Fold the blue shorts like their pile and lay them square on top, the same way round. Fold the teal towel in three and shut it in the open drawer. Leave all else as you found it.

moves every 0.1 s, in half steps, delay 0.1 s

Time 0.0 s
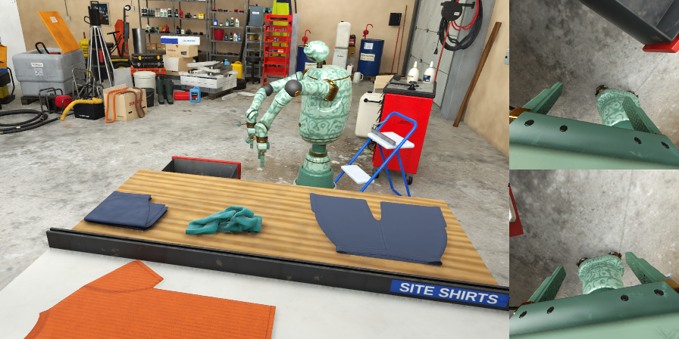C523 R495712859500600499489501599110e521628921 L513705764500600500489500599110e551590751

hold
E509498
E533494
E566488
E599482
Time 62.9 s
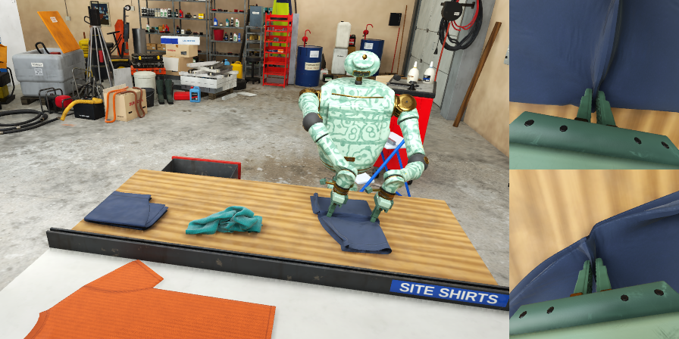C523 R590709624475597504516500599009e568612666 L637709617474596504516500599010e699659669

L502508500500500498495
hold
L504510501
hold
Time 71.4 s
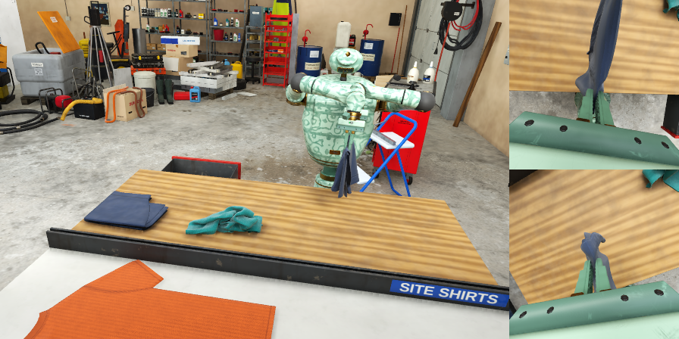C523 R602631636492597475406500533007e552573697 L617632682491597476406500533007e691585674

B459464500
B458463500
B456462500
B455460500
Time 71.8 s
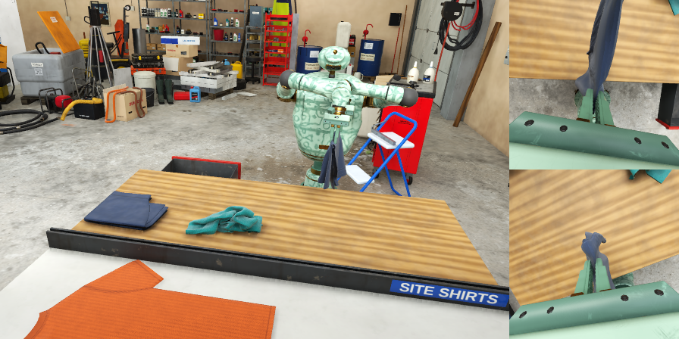C523 R590631656492597475406501533007e540573716 L605632702491597475406500533007e679585694

B455460500
B454459500
B455460499
B455461499
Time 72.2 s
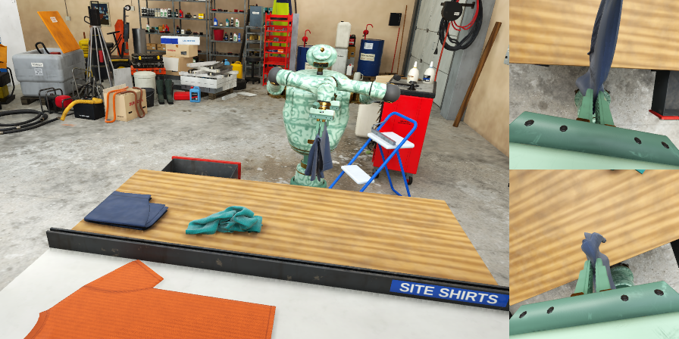C523 R576631678492597475406501533007e526573738 L591632724491597475406500533007e666585716

B456461500
B457461500
B458462500
B459464500
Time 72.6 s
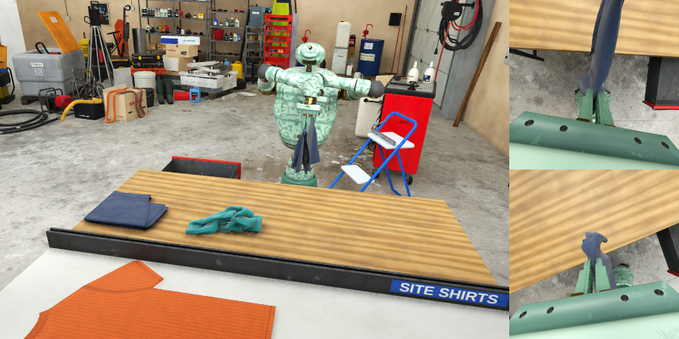C523 R565631696492597475406500534007e513573759 L580632742491597475406500533007e652585737

B461466500
B463468500
B467471500
B469473500
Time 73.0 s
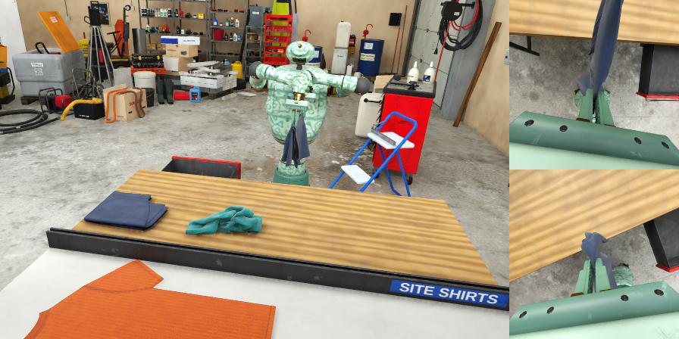C523 R551631718492597475406501534007e501573778 L567632764491597475406500533007e641585755

B472475500
B475478500
B478481500
B482484500
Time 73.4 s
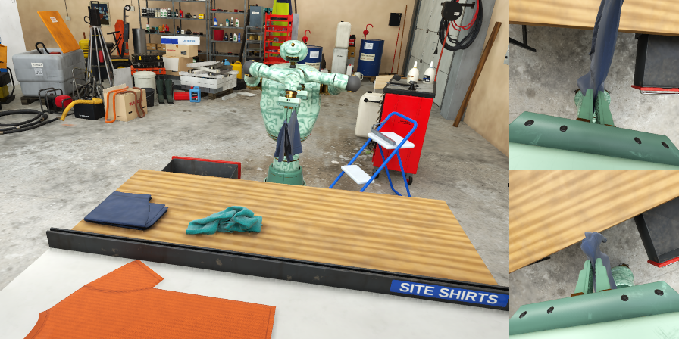C523 R543631732492597475406501534007e493573792 L558632777491597475406500533007e632585769

B486487500
B489490500
B493494500
B497497500
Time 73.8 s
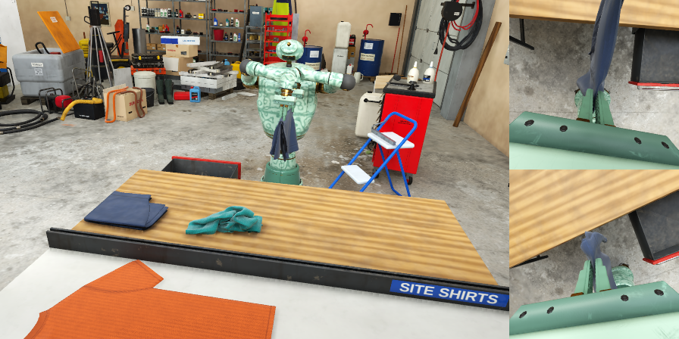C523 R538631739492597475406501534007e488573799 L553632785491597475406500533007e628585776

B499497500
B500494500
B500489500
B500484500
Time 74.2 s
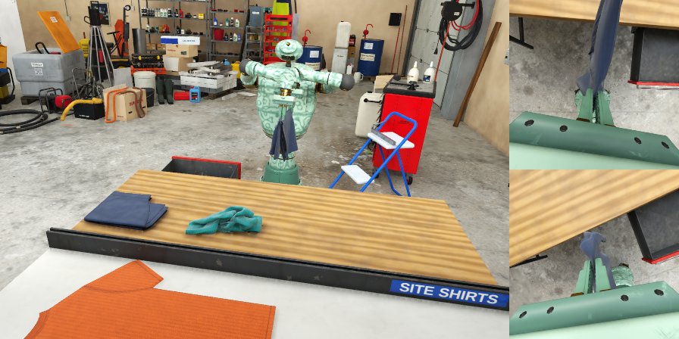C523 R537631740492597475406500534007e487573800 L552632785491597476406500533007e626585778

B500479500
B500474500
B500470500
B500466500
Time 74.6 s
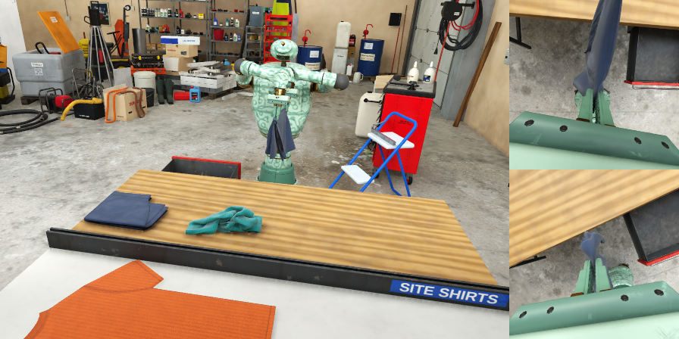C523 R530631741492597475406500534007e478573802 L545632787491597475406500533007e618585779

B500461500
B500457501
B500454501
B500450500
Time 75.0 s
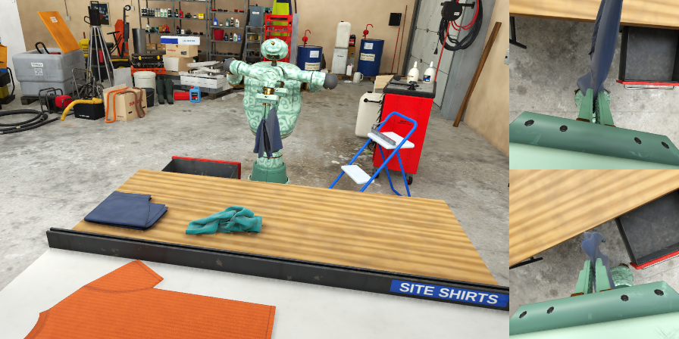C523 R515631743492597475406500534007e463573804 L530632789491597475406500533007e602585782

B500447500
B500443500
B500440500
B500438500
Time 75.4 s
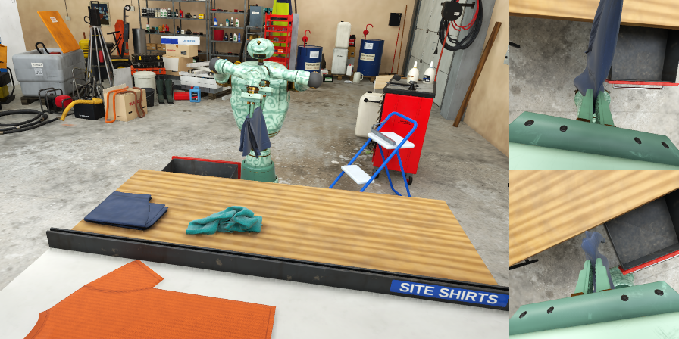C523 R491631748492597475406500533007e441573808 L506632793491597475406500533007e580585786

B500437501
B500436501
B500435500
B500433500
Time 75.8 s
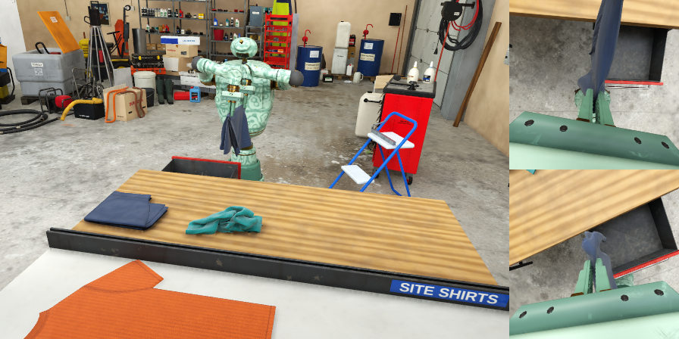C523 R465631752492597475406501533007e415573812 L480632798491597475406500533007e554585790

B500434500
B500433500
B500434500
B500434501
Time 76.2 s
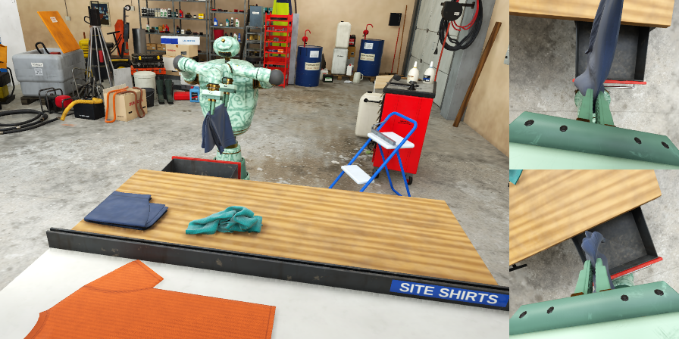C523 R437631757492597475406501533007e387573817 L452632803491597475406500533007e526585795

B500436501
B500438500
B500440500
B500442500
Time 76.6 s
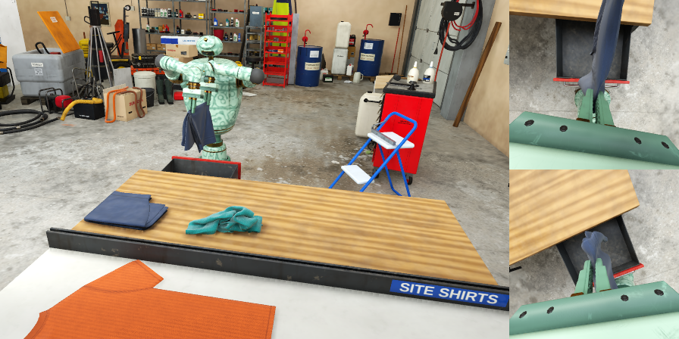C523 R413631761492597475406501533007e360573821 L428632807491597475406500533007e499585799

B500443500
B500446500
B500451500
B500454500
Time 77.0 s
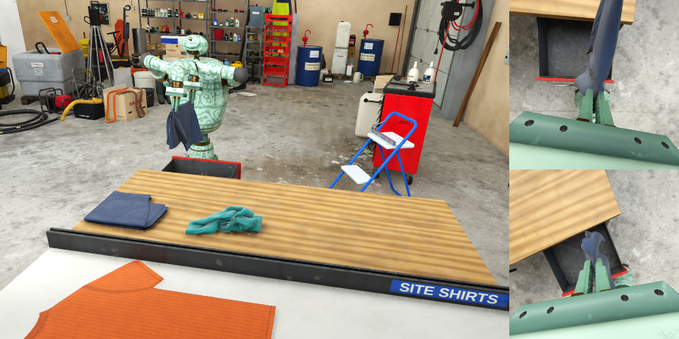C523 R386631765492597475406501533007e336573825 L401632811492597475406500533007e476585803

B500458501
B500461501
B500466500
B500470500
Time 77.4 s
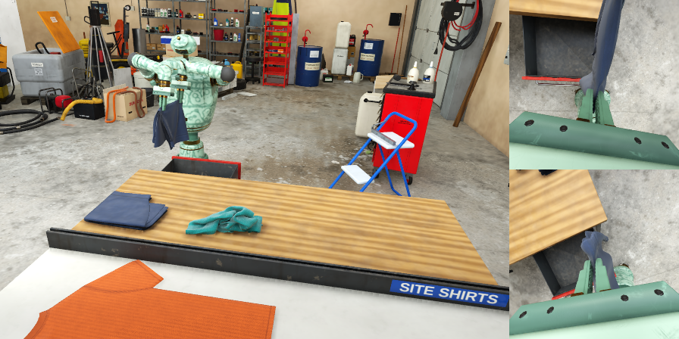C523 R369631768492597475406501533007e318573828 L384632814492597475406500533007e458585806

B500475500
B500480500
B500485500
B500489500
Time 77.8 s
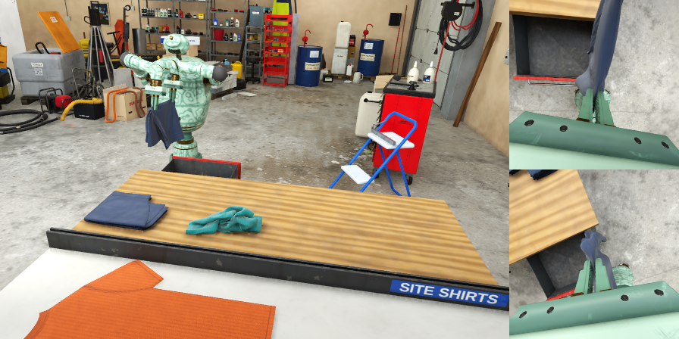C523 R358631770492597475406501533007e307573830 L374632816492597475406500533007e447585808

hold
B501497501
B502495504
B504490509
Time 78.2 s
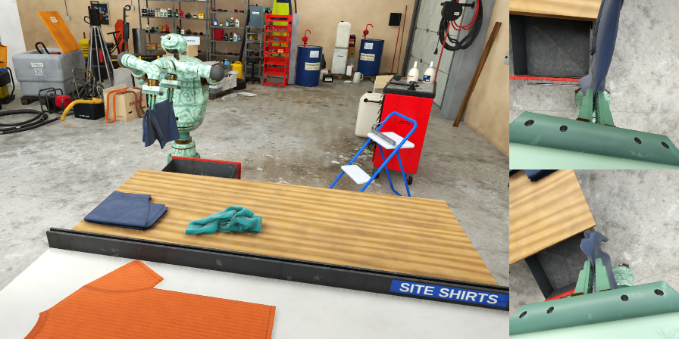C523 R355631770492597475406501533007e304573830 L370632816492597475406500533007e444585808

B505484513
B507478517
B509473522
B512468526
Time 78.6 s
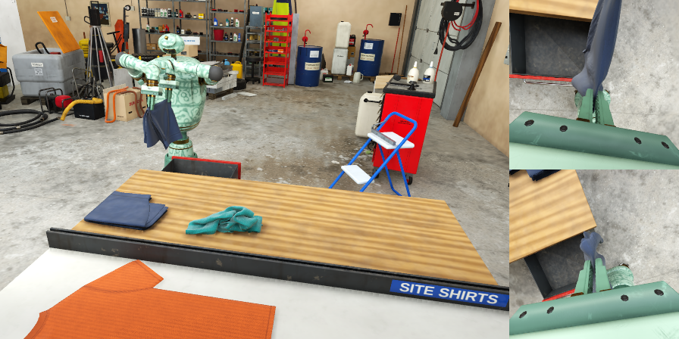C523 R353631769493597475404500530007e300573827 L367632815492597475404500529007e441585810

B514464530
B515459534
B516455537
B518451540
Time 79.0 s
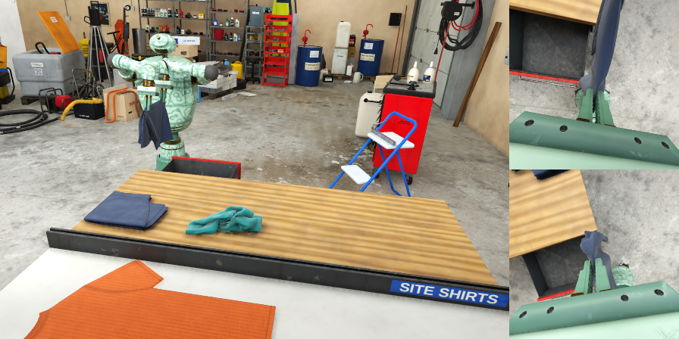C523 R350631764495597475402500521007e292573818 L359632812494597475402500521007e433585813

B520447544
B522444547
B523440550
B524437552
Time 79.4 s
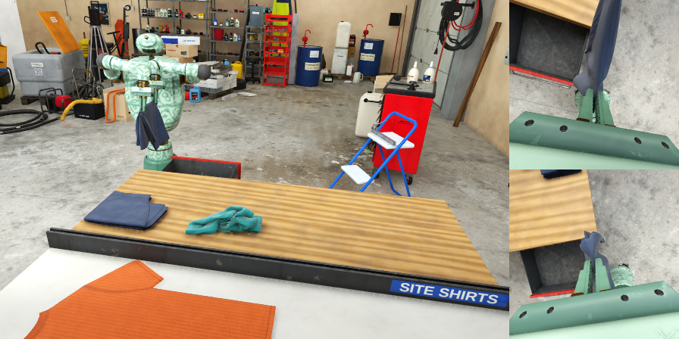C523 R345631759498597474401500510007e281573803 L349632807497597474401500510007e421585817

B525435554
B527433556
B527432556
B528430558
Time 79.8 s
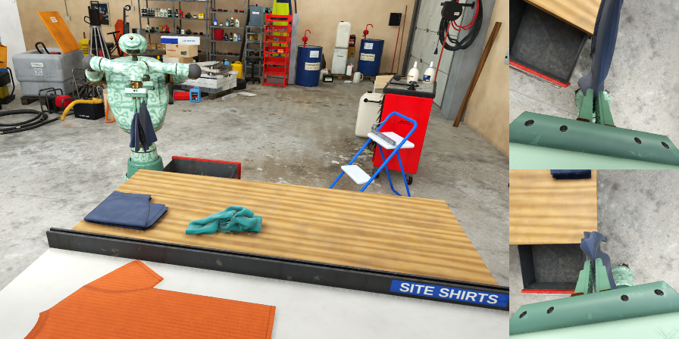C523 R340631749502597474400501493007e270573784 L335632797502597474400500493007e406585819

B528429559
B528430559
B528429559
B528429559
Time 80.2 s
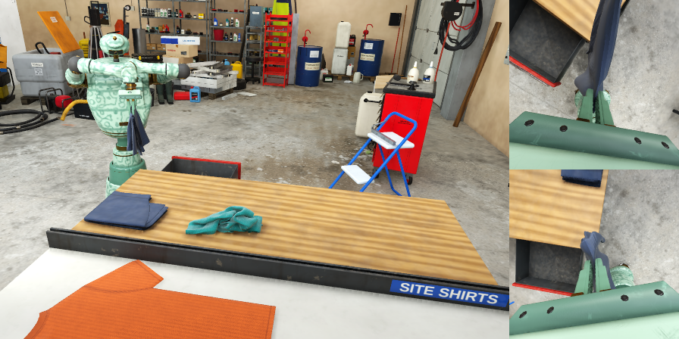C523 R336631738507597475403501476007e261573760 L323632784506597475403500476007e390585819

B527429559
B527431557
B527432556
B526435554
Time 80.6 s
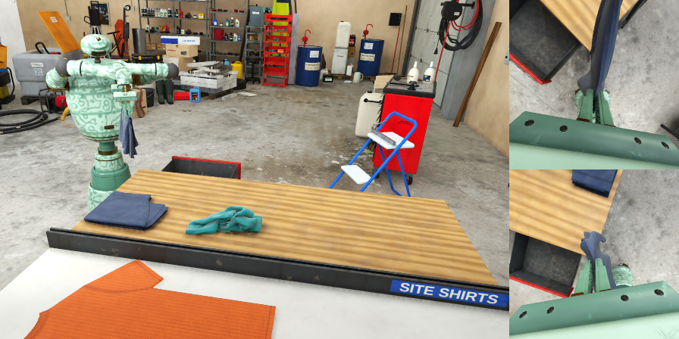C523 R334631727511597476409501460007e257573736 L314632770511597476409500459007e373585815

B524438552
B523439551
B522442548
B521445545
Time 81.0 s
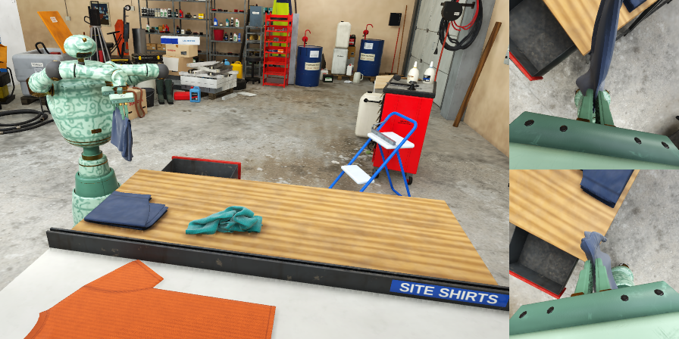C523 R335631717514597478416500446007e256573714 L308632757514597478416500446007e360585810

B519450541
B518453539
B515459535
B513463531
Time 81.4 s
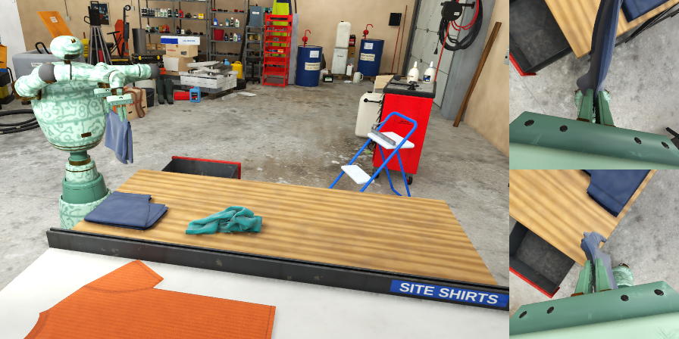C523 R336631708517597481423501436007e259573696 L304632744517597480424500436007e349585804

B512467527
B510472523
B508477518
B506482514
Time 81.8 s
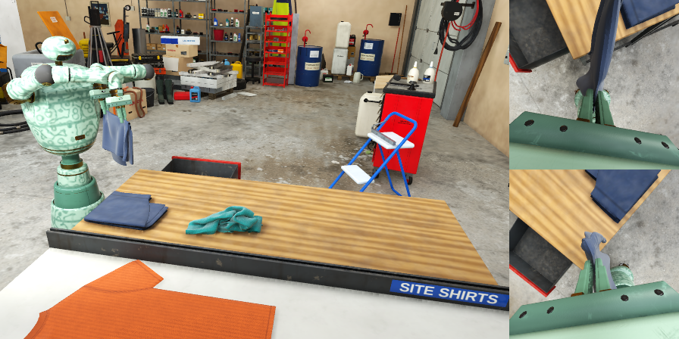C523 R338631703519597482429501430007e262573684 L303632737518597482429500430007e342585800

B504488510
B502493506
B501496503
B502494503
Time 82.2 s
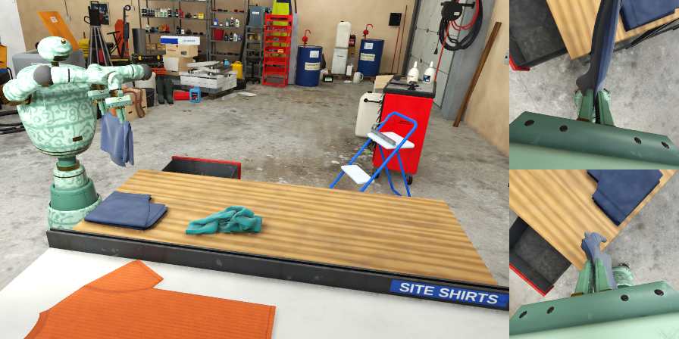C523 R338631701519597483431501427007e263573680 L302632734519597482431500427007e340585798

B504489507
B506481511
B507474515
B509467519
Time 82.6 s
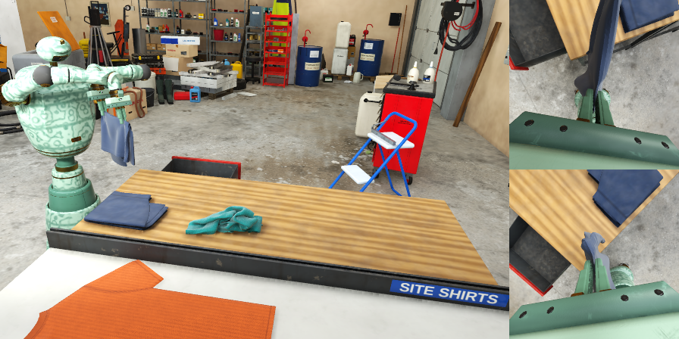C523 R339631699519597483433500426007e263573676 L302632731519597482433500426007e338585796

B511461523
B513455526
B515450528
B516445531
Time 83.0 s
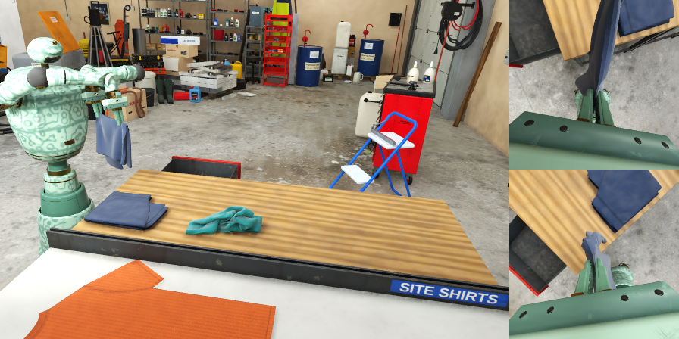C523 R338631691521597484438500422007e264573663 L299632720520597484438500422007e331585787

B518441534
B519438536
B520435538
B521432540
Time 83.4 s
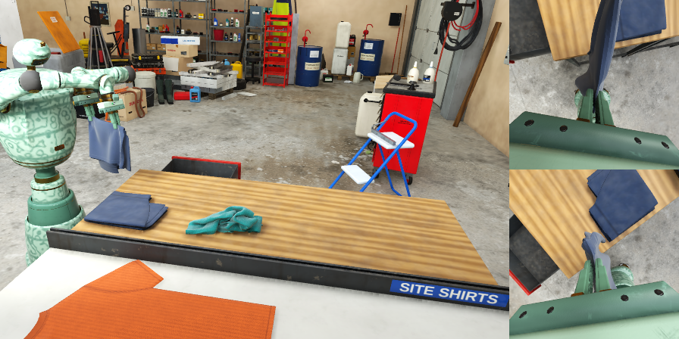C523 R338631678522597486445500416007e268573643 L297632703522597486446500416007e322585773

B521431540
B521429541
B522428542
B522429541
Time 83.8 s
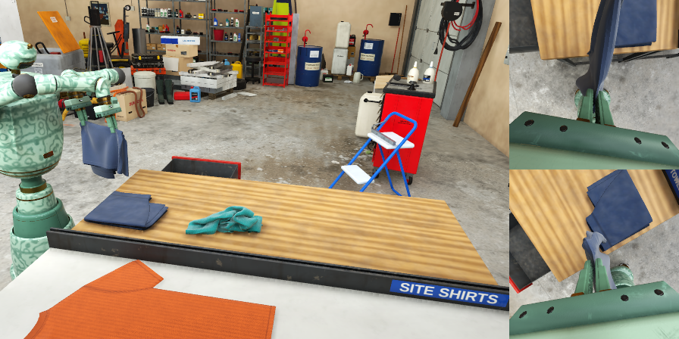C523 R340631663524597489456500410007e275573620 L297632683523597488456500410007e313585756

B522430540
B521432539
B520434538
B518438536
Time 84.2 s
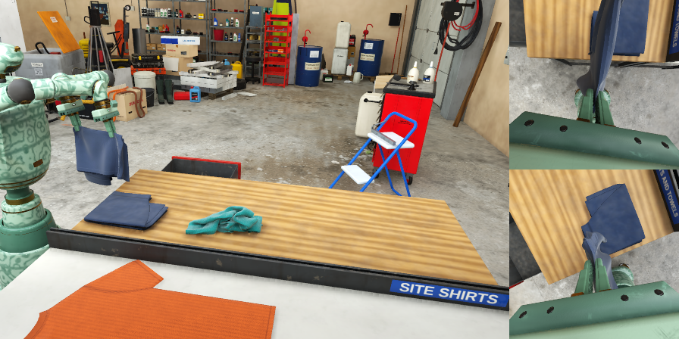C523 R344631649525597491465501406007e284573597 L298632665524597491466500406007e306585737

B517442534
B516446532
B515450529
B513455526
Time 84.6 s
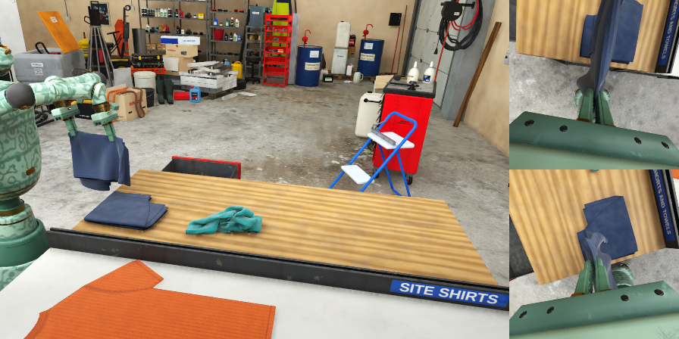C523 R349631636525597494477501403007e294573580 L302632646525597494477500403007e302585721

B511461522
B509467519
B508473515
B506481511
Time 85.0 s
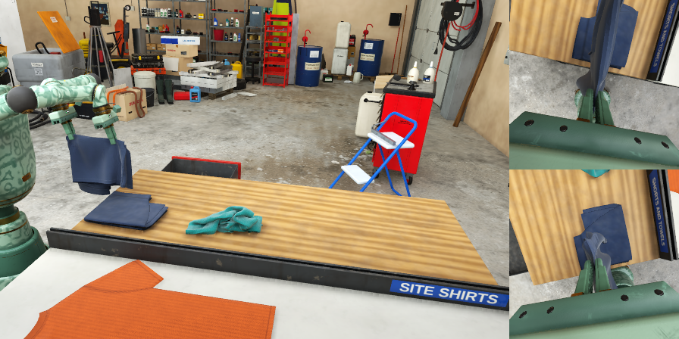C523 R353631628526597496483501401007e302573568 L305632635526597496483500401007e300585709

B504488507
B501495503
hold
hold
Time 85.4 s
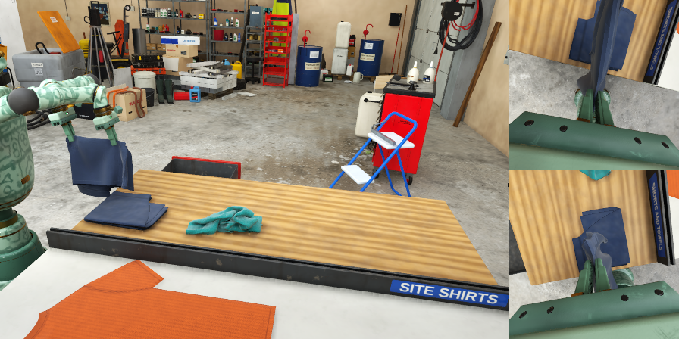C523 R355631625526597497486501401007e305573564 L307632631526597496486500401007e300585705

hold
hold
hold
hold
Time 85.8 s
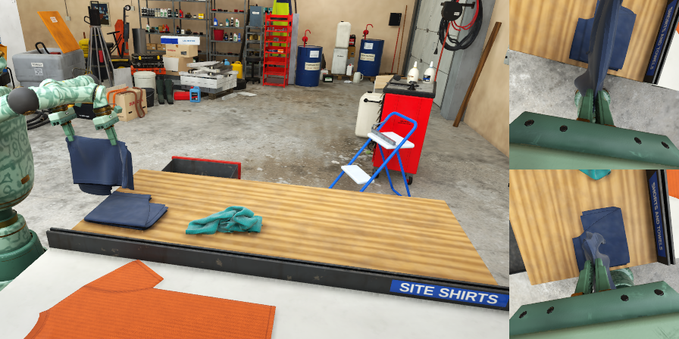C523 R355631625526597497486501401007e305573564 L307632631526597496486500401007e300585705

hold
E501497
E503492
E503489
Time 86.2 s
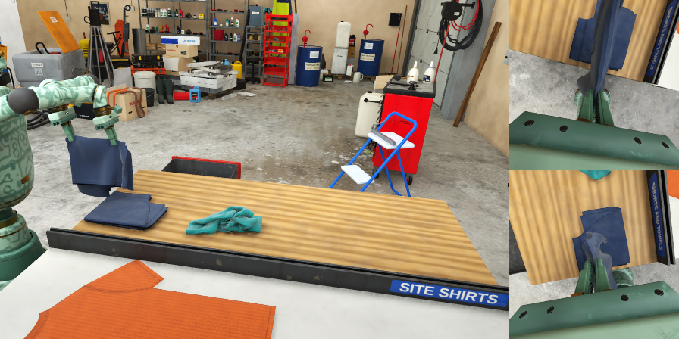C523 R355631625526597497486500401007e305573564 L307632631526597496486500401007e300585705

hold
hold
hold
hold
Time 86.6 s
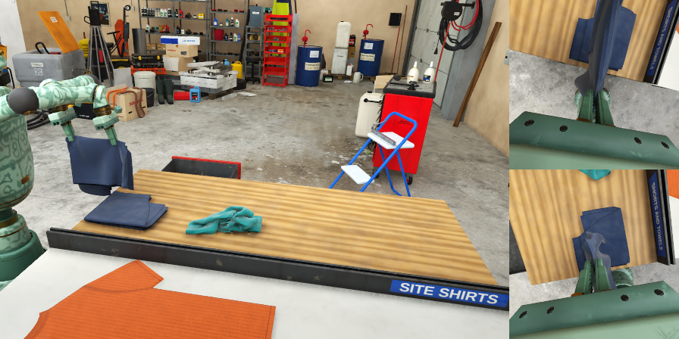C523 R355631625526597497486500401007e305573564 L307632631526597496486500401007e300585705

hold
hold
hold
hold
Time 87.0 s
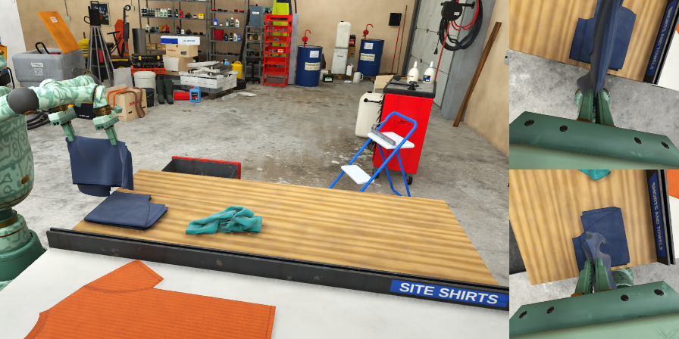C523 R355631625526597497486500401007e305573564 L307632631526597496486500401007e300585705

hold
hold
hold
hold
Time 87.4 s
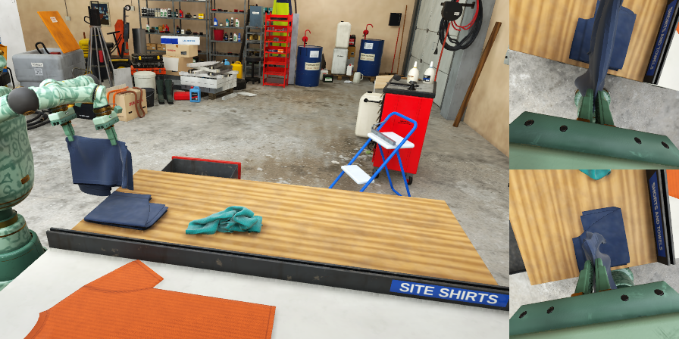C523 R355631625526597497486500401007e305573564 L307632631526597496486500401007e300585705

hold
hold
hold
hold
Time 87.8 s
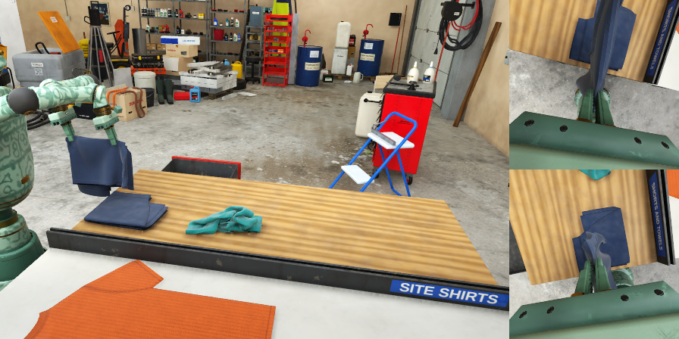C523 R355631625526597497486500401007e305573564 L307632631526597496486500401007e300585705

hold
hold
hold
hold
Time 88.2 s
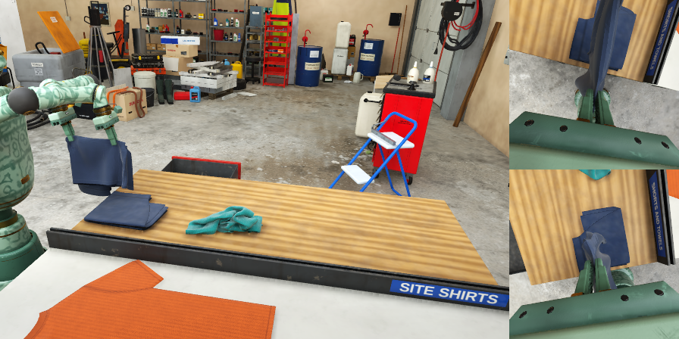C523 R355631625526597497486500401007e305573564 L307632631526597496486500401007e300585705

hold
hold
hold
hold
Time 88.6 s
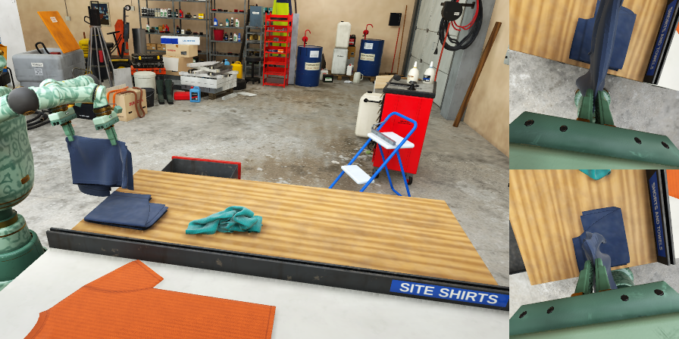C523 R355631625526597497486500401007e305573564 L307632631526597496486500401007e300585705

hold
B501499499
B505497497
B511494493
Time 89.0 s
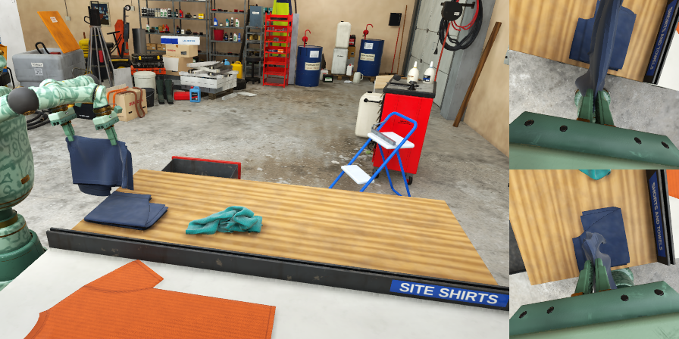C523 R355631625526597497485500401007e305573564 L307632631526597496486500401007e300585705

B516491489
B520489487
B521488486
B521488486
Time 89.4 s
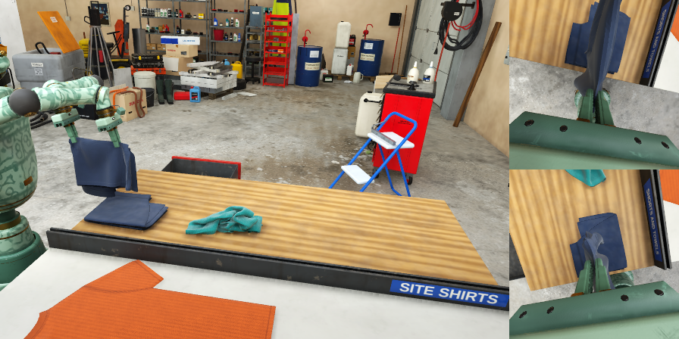C523 R361631618526597496483500402007e310573558 L313632625526597495483500401007e309585700

B520489487
B516491490
B512493492
hold
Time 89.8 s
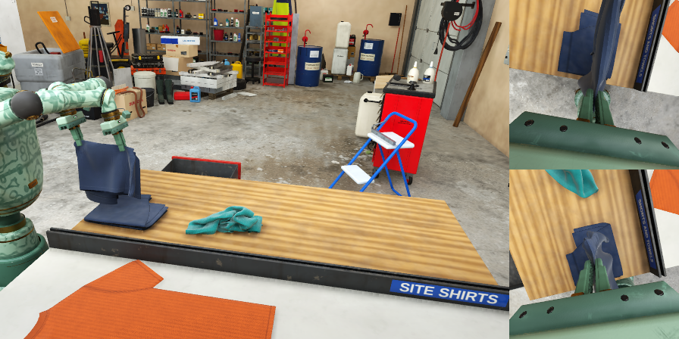C523 R370631608525597495479501402007e316573551 L322632617525597495479500402007e320585692

hold
hold
hold
hold
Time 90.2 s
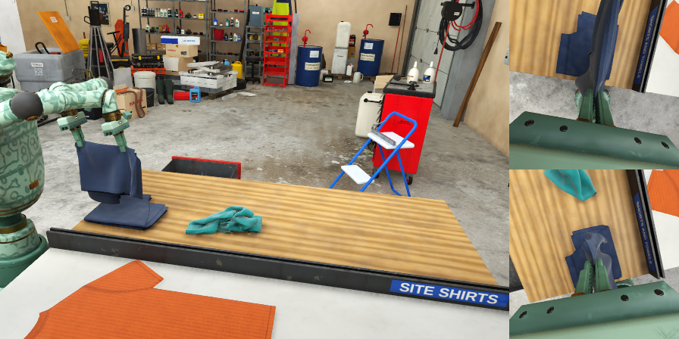C523 R370631607526597495478501402007e317573549 L323632616525597494479500402007e322584690

hold
R504500514506500498500 L504500512506500500500
R511502530512498498500 L511502528512498498500
R521506545518498497500 L519504543520498495500
